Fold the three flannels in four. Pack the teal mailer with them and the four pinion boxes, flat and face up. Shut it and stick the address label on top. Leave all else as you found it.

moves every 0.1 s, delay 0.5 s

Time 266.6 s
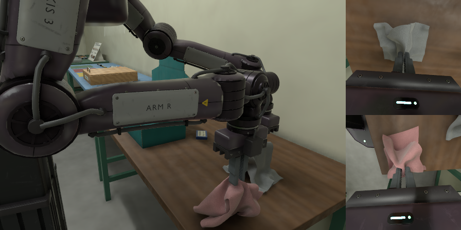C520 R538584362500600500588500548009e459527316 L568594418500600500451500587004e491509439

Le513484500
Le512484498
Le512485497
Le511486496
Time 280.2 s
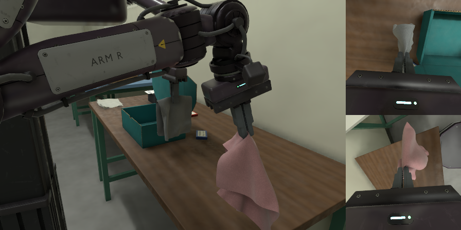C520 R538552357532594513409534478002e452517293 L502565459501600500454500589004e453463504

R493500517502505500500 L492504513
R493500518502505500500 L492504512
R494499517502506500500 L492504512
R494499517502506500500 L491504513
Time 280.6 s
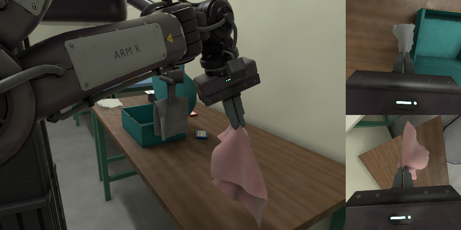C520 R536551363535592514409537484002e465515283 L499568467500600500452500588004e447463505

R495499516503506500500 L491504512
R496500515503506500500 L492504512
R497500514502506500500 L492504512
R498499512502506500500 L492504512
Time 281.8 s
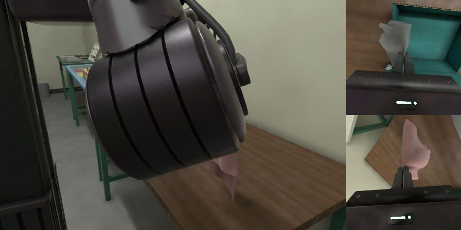C520 R532551384540591512409539513002e501516288 L489575484500600500452500588004e433462505

R511516508503508501500 L493509509e503500500
R512517508503508501500 L494509509e502501500
R513518508504507501500 L494509508
R513519508504507502500 L495508507
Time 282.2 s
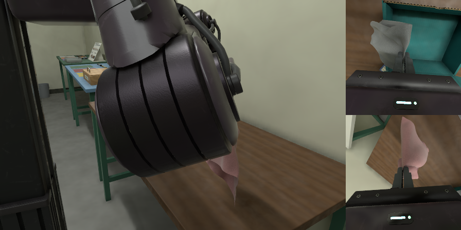C520 R536553387540591511410536524002e501518292 L486579489500600500452500588004e431462505

R513520508503508502500 L494509507
R513520508503508501500 L494509507
R514520508503507500500 L495509507
R514520508503507501500 L495509506
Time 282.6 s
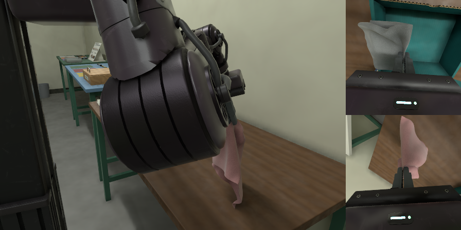C520 R541560390539591510413533536002e499521298 L484583494500600500452500588004e431462505

R514519508503506501500 L495509506
R513518507503506501500 L496509505
R513517507502506501500 L496510505
R513516506502505500500 L495510505
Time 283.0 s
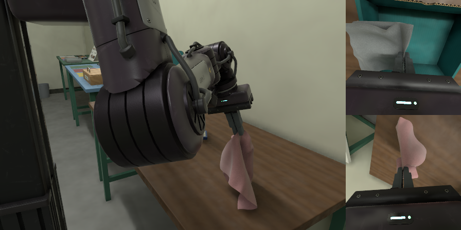C520 R547570395538592510417529548002e496525304 L482588498500600500452500588004e431463505

R513515506502505500500 L496509505
R512515506502505501500 L496509505
R512515506502504501500 L496509505
R513515506502504501500 L496509505
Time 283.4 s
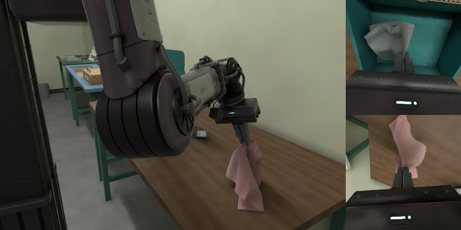C520 R554579399537592510422525557002e493527312 L480592501500600500452500588004e433464505

R513516507502504501500 L496508504
R513516507502505501500 L496508505
R514516507501505500500 L496508506
R514515507501504500500 L496508505
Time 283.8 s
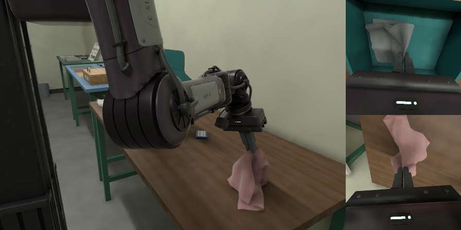C520 R560586402537592509427523564002e493528319 L478597504500600500452500588004e435466505

R514515507502504501500 L496508505
R513515507502503501500 L495508506
R512513506501503501500 L494507506
R511513505501504500500 L495507506
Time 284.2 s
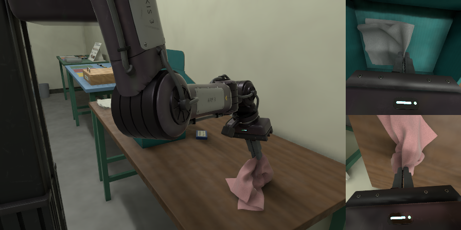C520 R566594405536593509431520569002e494528327 L477601506500600500452500588004e436468505

R510512505502503500500 L496507505
R509510505501502501500 L496506505
R506506502 L497503503
R501501499501501500500
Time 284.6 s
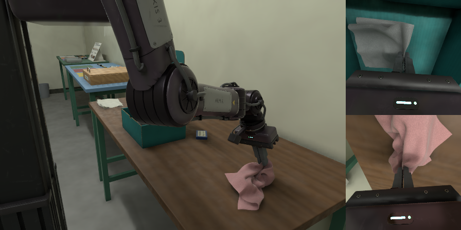C520 R573601409536593509435518574002e498526336 L475606509500600500452500588004e438470505

hold
hold
R500499499
L500499499
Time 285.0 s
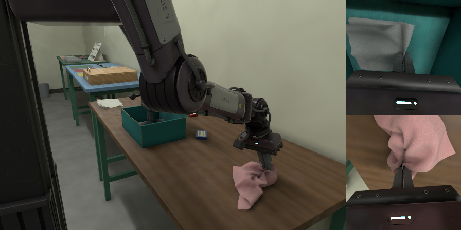C520 R578607412535593508438516577002e502524344 L473609513500600500452500588004e439472504

hold
L501499499
hold
hold
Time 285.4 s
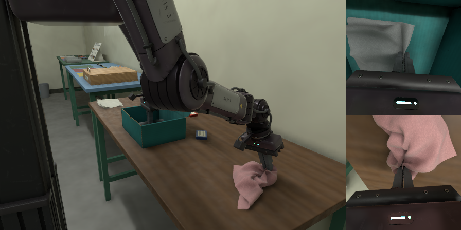C520 R578607412535593509439516577002e502523344 L473609513500600500452500588004e439472504

hold
R503503501500501500500 L498502501
R507508503500502500500 L497504503
R507508503501502500500 L497504504
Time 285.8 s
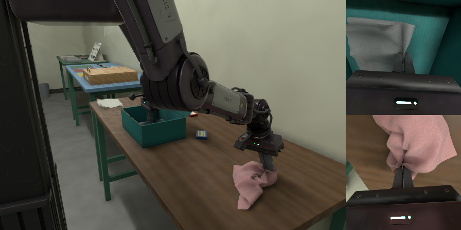C520 R578607412535593509439516577002e502523344 L473610513500600500452500588004e440472504

R505506502501502500500 L498503502
R502502501 L498501500
hold
hold
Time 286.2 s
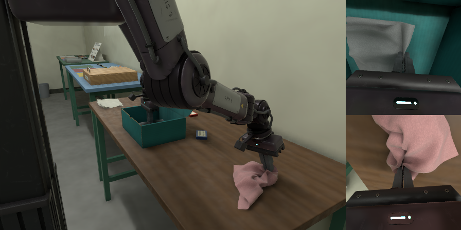C520 R579609413535593508439516578002e503523345 L473610513500600500452500588004e440473504

L499499499
hold
R500499498500500500507 L499499501
L497497503
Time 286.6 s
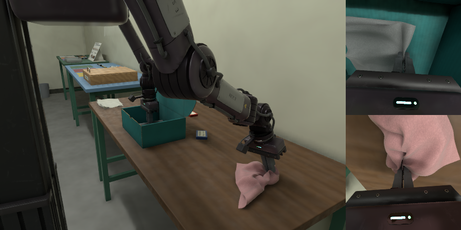C520 R581611414535593508441515579002e506520350 L473612515500600500452500588004e441474504

R500498498500500500514 L496496505
R499498499 L496497505
R499498499500500500517 L497498503500500500504
R499497499 L498498501
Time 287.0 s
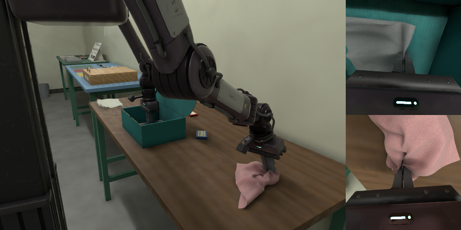C520 R581611414535593508441515579002e506520350 L472612515500600500452500588004e441474504

R499495498 L499498500500500500507
R498492497
R497488497500500500504 L500499499500500500512
R495485497
